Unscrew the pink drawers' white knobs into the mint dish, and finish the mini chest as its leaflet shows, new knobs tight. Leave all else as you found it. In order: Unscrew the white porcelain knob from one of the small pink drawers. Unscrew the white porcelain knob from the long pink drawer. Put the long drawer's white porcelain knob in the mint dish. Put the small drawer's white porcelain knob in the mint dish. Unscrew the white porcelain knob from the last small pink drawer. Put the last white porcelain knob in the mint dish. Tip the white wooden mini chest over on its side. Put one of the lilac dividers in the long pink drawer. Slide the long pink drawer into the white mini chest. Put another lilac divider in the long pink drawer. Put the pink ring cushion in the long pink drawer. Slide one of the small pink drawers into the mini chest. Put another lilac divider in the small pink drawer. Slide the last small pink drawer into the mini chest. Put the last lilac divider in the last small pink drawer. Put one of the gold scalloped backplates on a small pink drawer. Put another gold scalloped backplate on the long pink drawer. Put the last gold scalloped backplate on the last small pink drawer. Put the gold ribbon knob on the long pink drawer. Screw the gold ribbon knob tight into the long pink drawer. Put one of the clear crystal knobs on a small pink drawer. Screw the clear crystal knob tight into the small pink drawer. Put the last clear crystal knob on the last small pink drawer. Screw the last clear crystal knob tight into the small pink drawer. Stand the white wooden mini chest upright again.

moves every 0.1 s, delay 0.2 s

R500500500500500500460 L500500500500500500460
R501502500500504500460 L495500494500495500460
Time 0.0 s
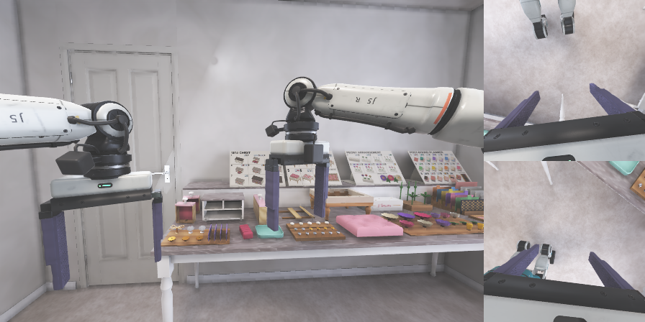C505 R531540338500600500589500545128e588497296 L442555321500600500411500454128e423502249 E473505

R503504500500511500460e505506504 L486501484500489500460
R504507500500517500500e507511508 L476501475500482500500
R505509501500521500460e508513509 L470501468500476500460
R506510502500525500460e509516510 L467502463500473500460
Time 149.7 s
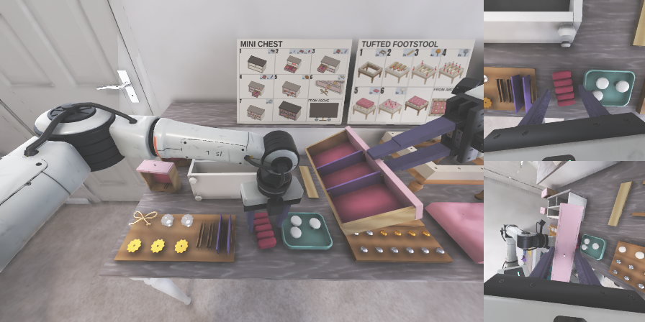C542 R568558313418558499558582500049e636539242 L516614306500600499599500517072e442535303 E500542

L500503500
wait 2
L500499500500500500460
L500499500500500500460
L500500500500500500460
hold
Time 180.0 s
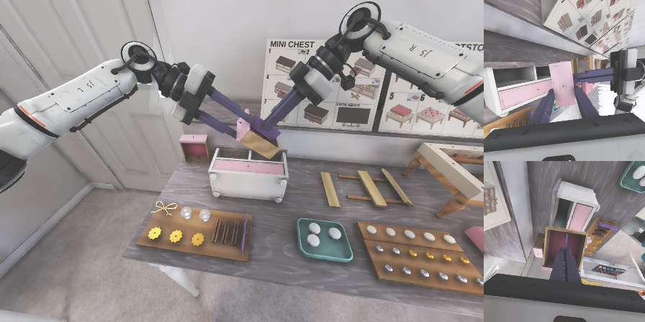C542 R516560353441581501499501400003e598527293 L502558348582558500558418500049e401541292 E500542

hold
R500500501500501499500
R500500500501500499500
R499501499501499499500
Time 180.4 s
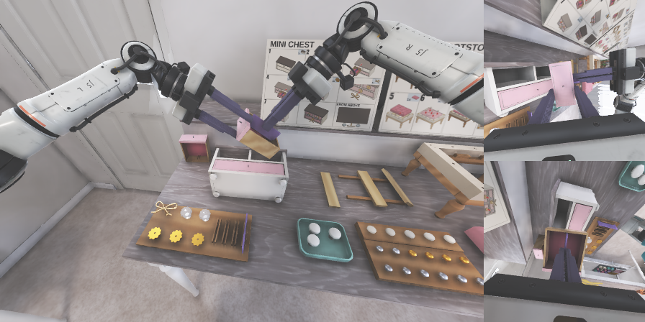C542 R516560353442581500498499400003e597526293 L502558348582557500557418500049e401540292 E500542

R499501499501499498500
hold
R500500499
hold
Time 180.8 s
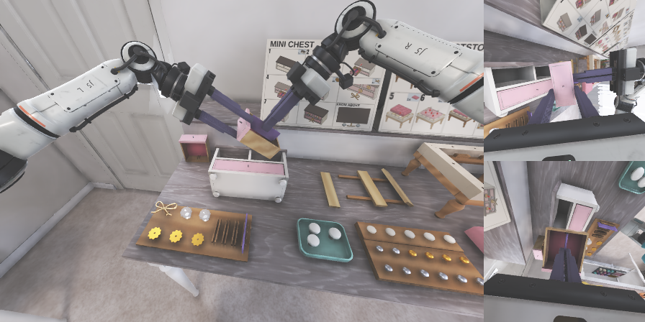C542 R516560353444583501499500400003e596526294 L502558348582557500557418500049e401541292 E500542

R500500500
R499500500
R497503500501499500500
R496505500
R495507499
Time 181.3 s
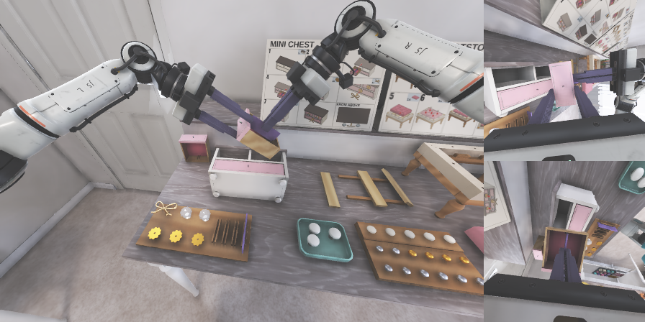C542 R515560353444583501499500400003e596526294 L502558348582557500557418500049e401541292 E500542

R494508499
R495507500
R496505500
R498503500
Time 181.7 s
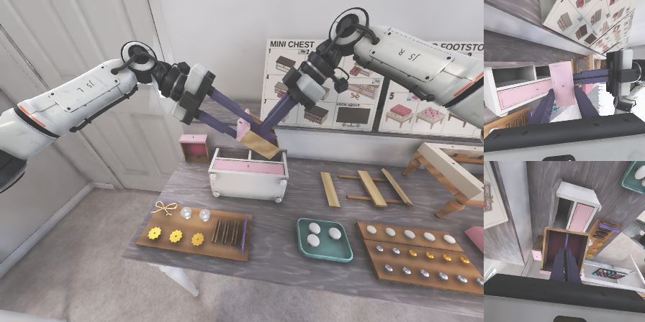C542 R513563352444583502499501400003e596527294 L502558348582557500557418500049e401541292 E500542

hold
hold
R500500499500500500514
hold
R500500500
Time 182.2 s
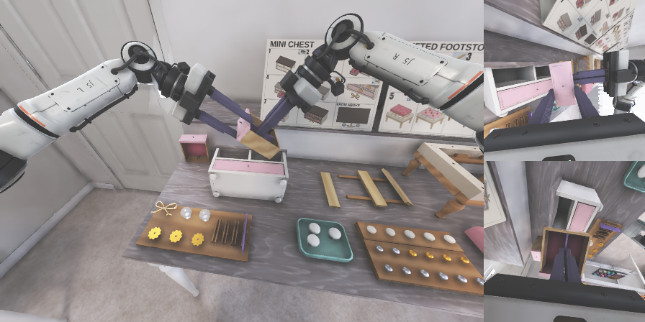C542 R512565353444583501499501400003e595528294 L502558348582557500557418500049e401541292 E500542

hold
hold
hold
hold
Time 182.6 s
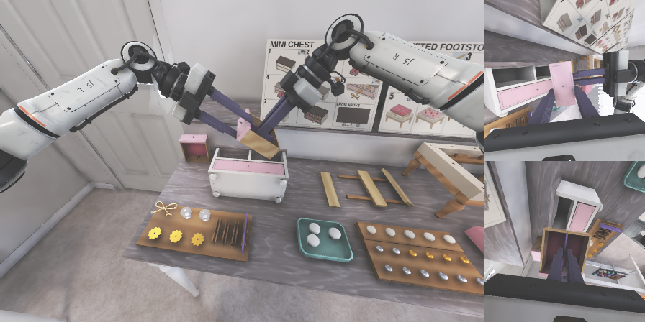C542 R512565353444583502499501400018e595528294 L502558348582557500557418500049e401541292 E500542

hold
R507489500
R515478499
R518473499
R517476499
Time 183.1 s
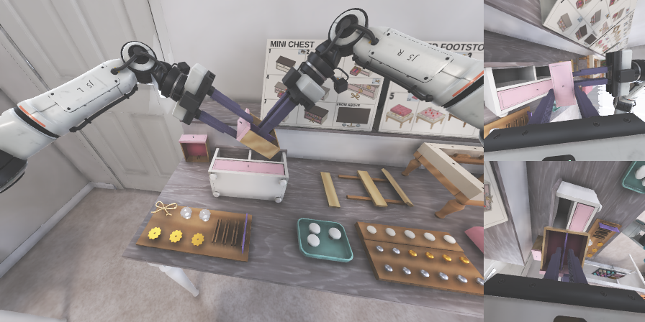C542 R515562352444583502499501400017e596527294 L502558348582557500557418500049e401541292 E500542

R510486500
hold
hold
B500500499
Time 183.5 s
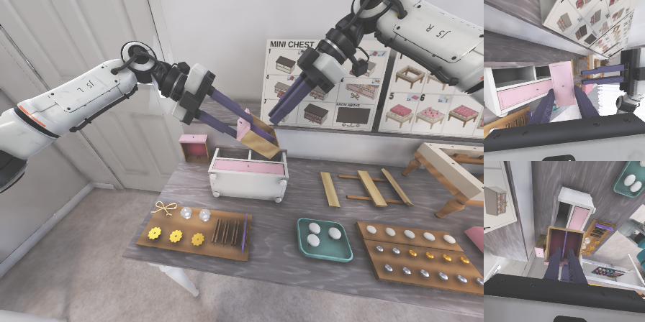C542 R520553352444583502499501400017e598523292 L502558348582557500557418500049e401541293 E500542

B500500491
B500500476
R502500500 B500500460
L502500500 B500500448
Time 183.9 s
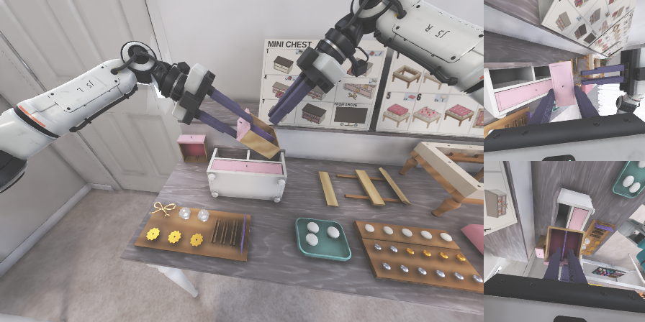C542 R520553352444583501499501400017e597523293 L502558348582557500557418500049e401541291 E500542

R502500499 B500500439
L501499500 B500500434
L501499500 B500500434
B500500439
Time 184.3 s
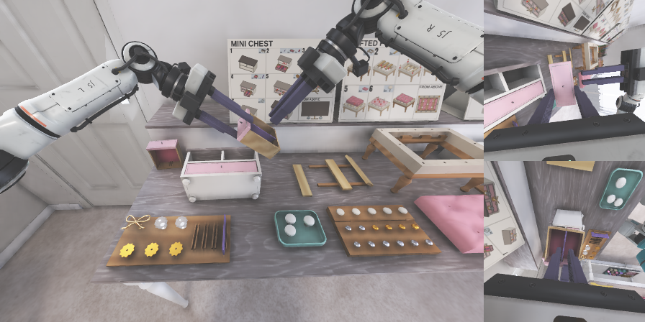C542 R521554352444583502499501400017e596523295 L502558348582557500557418500049e400541290 E500542

B500500449
B500500462
R498500500 B500500477
L498500500
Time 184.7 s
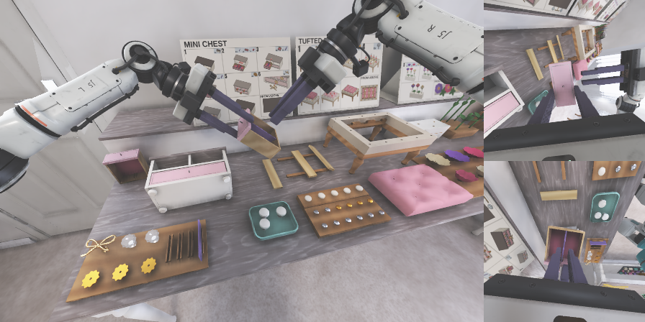C542 R521554352444583502499501400017e597523294 L502558348582558500558418500049e400540291 E500542

R498500500 L497500500
hold
hold
hold
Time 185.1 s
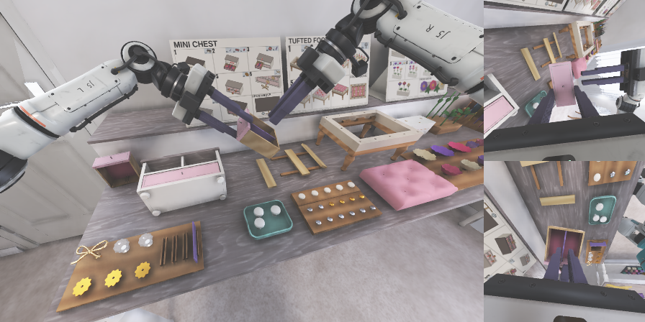C542 R520554352444583501499501400017e598523292 L502558348582557500557418500049e402541293 E500542

hold
hold
L488499500492493505500
L474497500483486510500
L463495501477479514500
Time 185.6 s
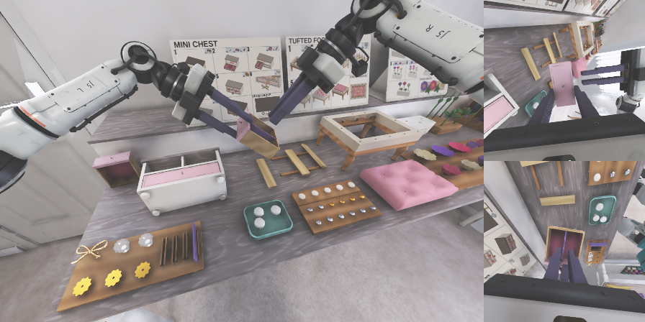C542 R520554352444583501499501400017e598523292 L502558348582557500557418500049e401541292 E500542

L457496501473474518500
L453495501473470519500
L452494501475467520500
L451494501477465520500
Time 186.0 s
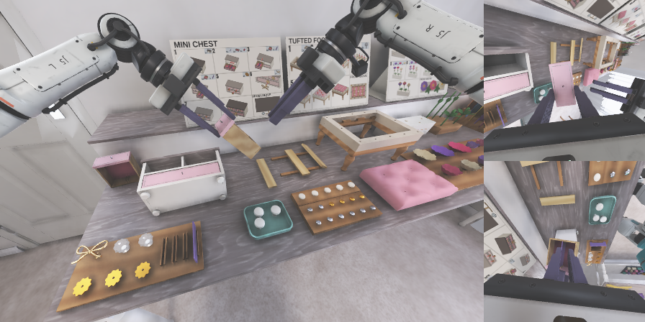C542 R520554352444583502499501400017e598523292 L487556349568573501566439544049e399530290 E500542

L451494501480463519500
L450493501483462520500
L450493501485461520500
L451493501489459520500
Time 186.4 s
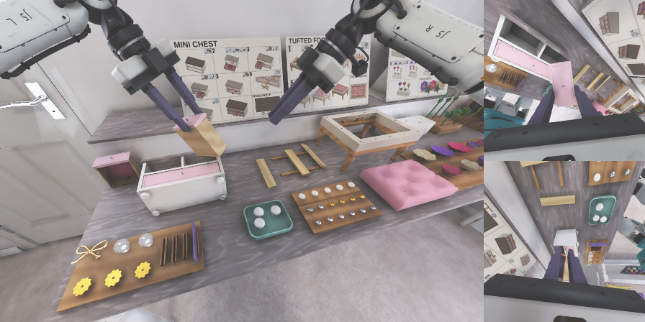C542 R520554352444583501499501400017e597523292 L465554349543590501540480590049e399517288 E500542

L454495501492461519500
L468506500496473513500
L484518500498487507500
L493515500499495503500
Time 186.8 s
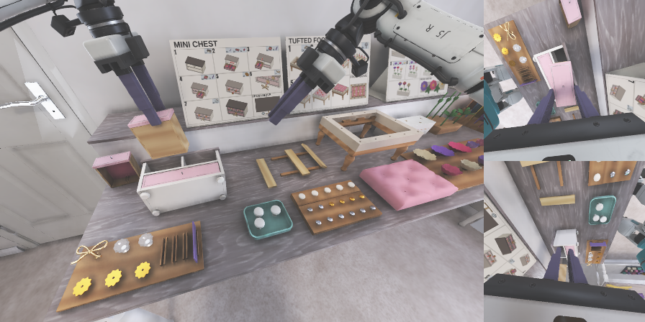C542 R520554352444583502499501400017e598523292 L443551349514599501482501598049e401509285 E500542

hold
L501500500
L501500500
hold
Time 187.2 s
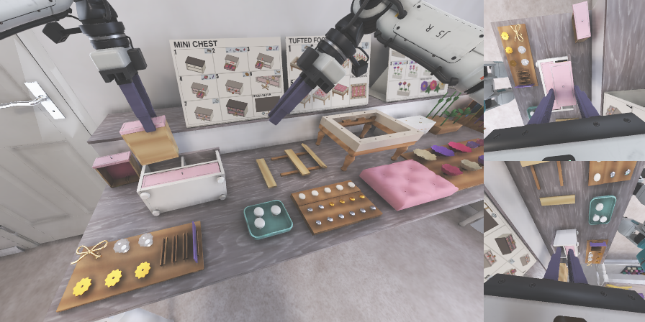C542 R520554352444583501499501400017e598523292 L439556349507600501470501595049e400510285 E500542

hold
hold
L499505500
L498511500
L499514500
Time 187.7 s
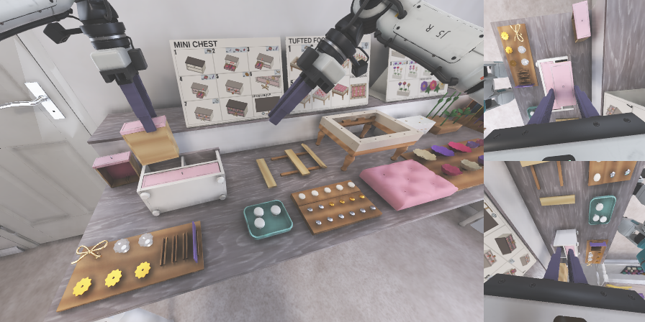C542 R520554352444583502499501400017e598523292 L439556349507600501470501595049e400510285 E500542

L500513500
L500511500500501500500
L500510500
L497506499
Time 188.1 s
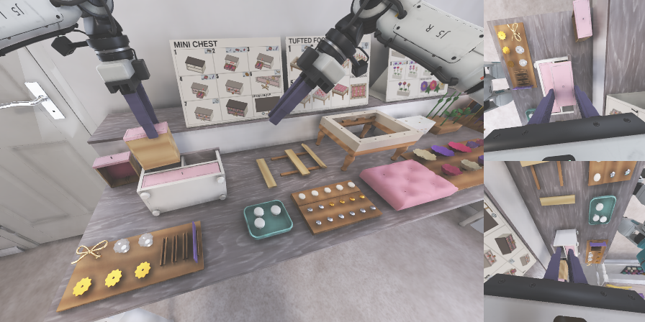C542 R520554352444583502499501400017e598523292 L439562349507600501470501595049e398512285 E500542

L495503498
L496502499
L498503500
L499505500499499502500
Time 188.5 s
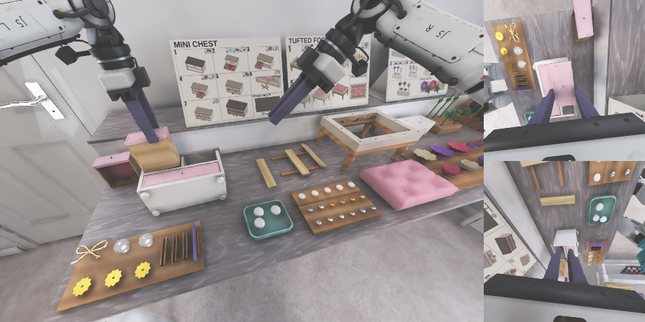C542 R520554352444583502499501400017e598523292 L438565349508600501471501596049e396514284 E500542

L500507500
L500508500499500503500
L500508500499500503500
L500505500
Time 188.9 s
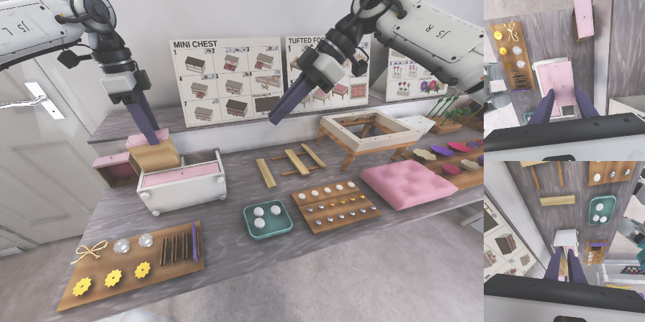C542 R520554352444583502499501400017e597523292 L438567349507600501470501596049e396514284 E500542

hold
hold
L500506499499500502500
L501512500499500504500e505499503
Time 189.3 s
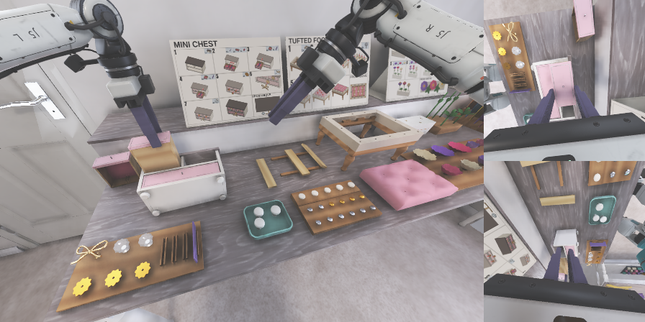C542 R520554352444583502499501400017e597523292 L438569349506600500471501596049e397515285 E500542

L502517500499500504500e505501504
L502519500499499503500e504503504
L501522499499500502500e501507503
L501523499
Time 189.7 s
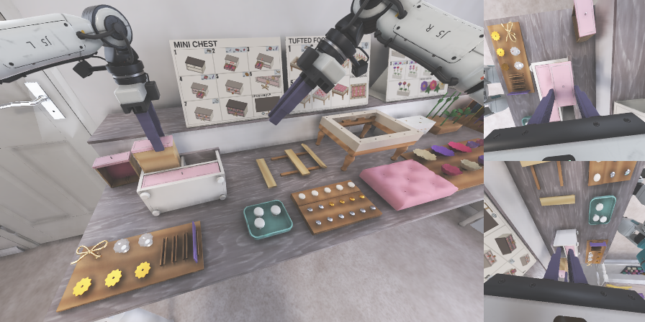C542 R520554352444583502499501400017e597523292 L439573349502600500471501596049e398515286 E500542

L500520498
L500515498
L500514499
L500514499
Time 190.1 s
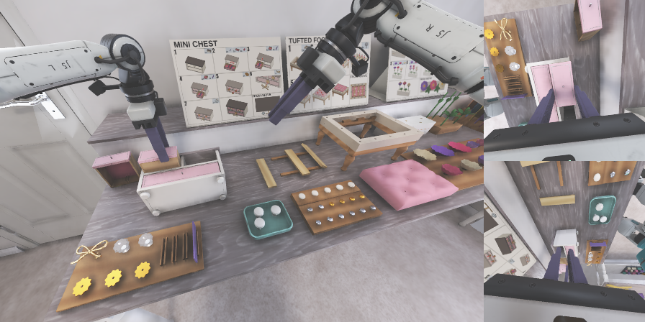C542 R520553352444583501499501400017e598523292 L440583349501600499471501596049e397519287 E500542

L500511499499499500500
L500508499
hold
hold
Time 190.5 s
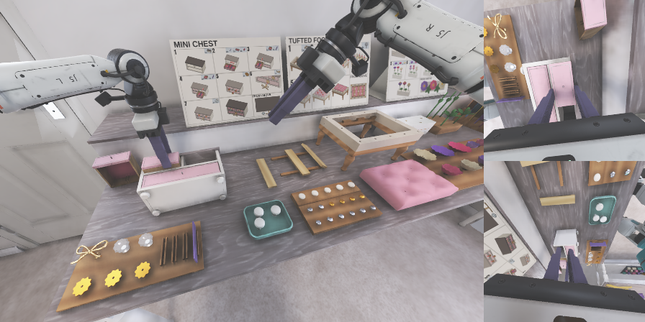C542 R520553352444583502499501400017e597523292 L440588349501600499471501596049e396521287 E500542

hold
L500500500500500500500
hold
hold
hold
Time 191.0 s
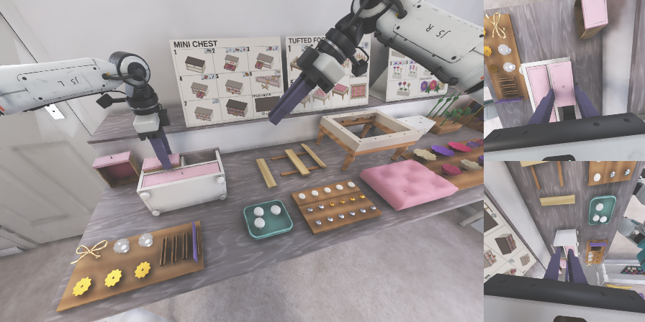C542 R520553352444583502499501400017e597523292 L440589349500600500471500596049e396521287 E500542

L500500500500500500510
L500500500500500500509
hold
hold
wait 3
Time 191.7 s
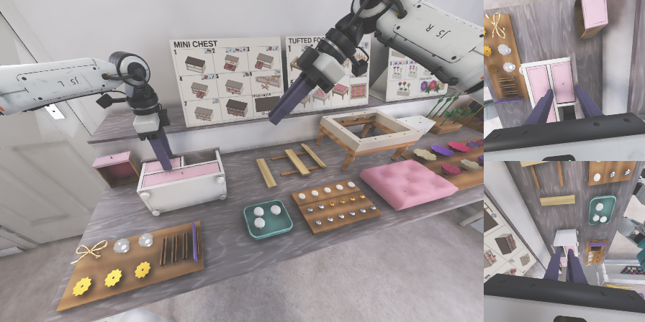C542 R520553352444583502499501400017e597523292 L440589349500600500471500596058e396521287 E500542

hold
L500488499499500500500
L499476499499502500500
L493474501500511500500
L486480502500523500514
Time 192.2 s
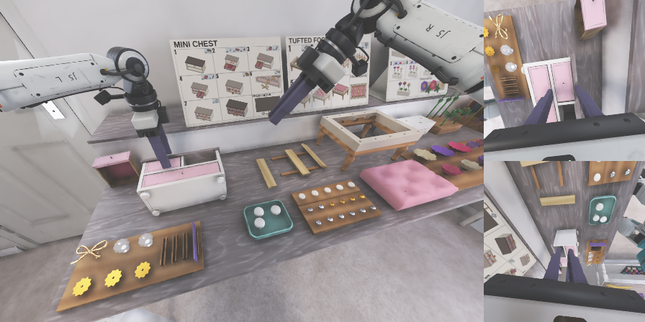C542 R520553352444583501499501400017e598523292 L439585348500600499471501596058e397521287 E500542

L479491503500533499500
L475498504500540499500
L474502504500543500500
L474502504501543500500
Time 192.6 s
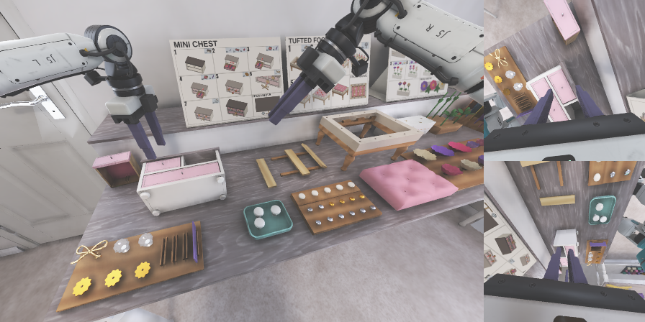C542 R520553352444583502499501400017e597523292 L432579350501600499511501599059e395519286 E500542

L475501504501543500500
L474501504501544500500
L474502504501544500500
L474502504500543500500
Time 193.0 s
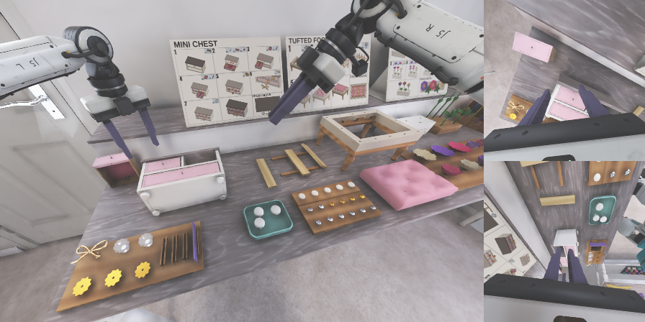C542 R520553352444583502499501400017e598523292 L421579351501600499570500571072e392521283 E500542

L474501505500543500500e497500497
L475501505501544500500
L475501504501544500500
L474501504501543500500
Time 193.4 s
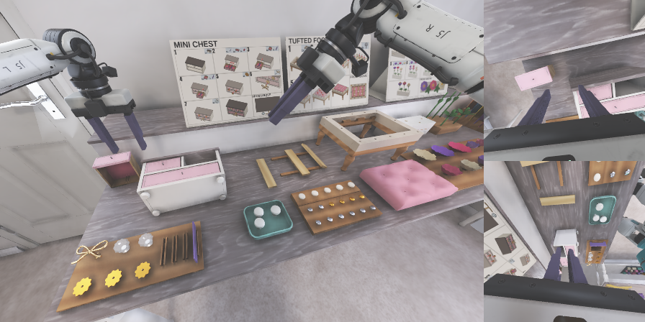C542 R520554352444583502499501400017e598523292 L409580353501600499599499512072e389523282 E500542

L474501504501543500500
L474502504500543501500
L475502504500543501500
L477501504501541500500
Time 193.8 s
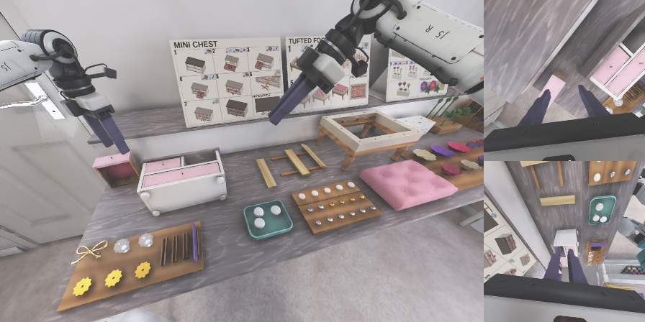C542 R520554352444583502499501400017e598523292 L398581355501600500585499448072e388524281 E500542

L480500503501534500500
L484500503500526501500
L492501502500515501500
hold
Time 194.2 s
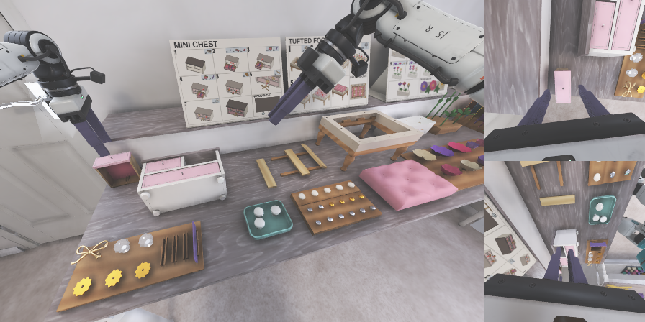C542 R520554352444583502499501400017e598523292 L388581356501600500544500410072e388525282 E500542

hold
hold
hold
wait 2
L495510498
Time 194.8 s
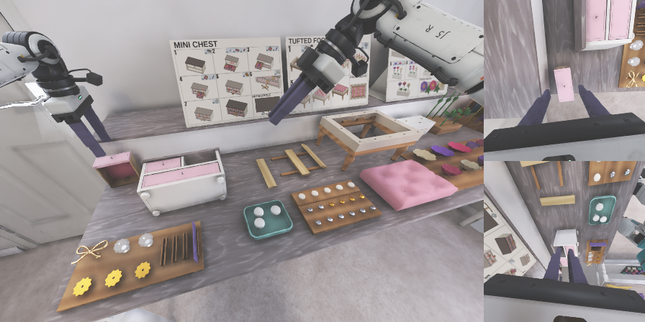C542 R520554352444583502499501400017e598523292 L387581356500600500536500407072e389525282 E500542

L490520496
L489524496
L492523496
L496521498
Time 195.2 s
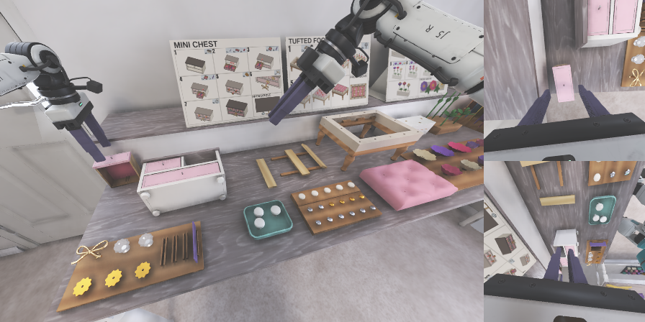C542 R520554352444583502499501400017e598523292 L384587355500600500536500407072e387527281 E500542

L498518500
L500510500
L501503500
hold
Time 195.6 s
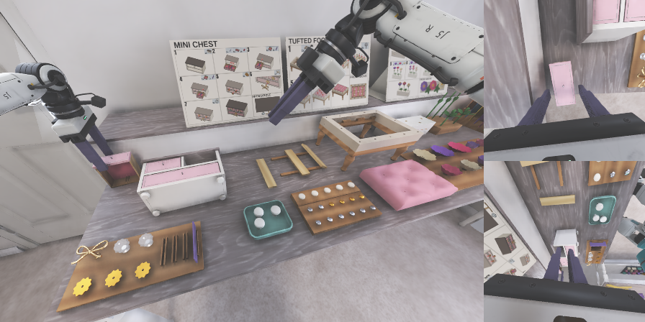C542 R520554352444583502499501400017e598523292 L382596355500600500536500407072e385531280 E500542

hold
L500500500500500500460
L500500500500500500460
L500500500500500500460
L500500500500500500460
L500500500500500500490
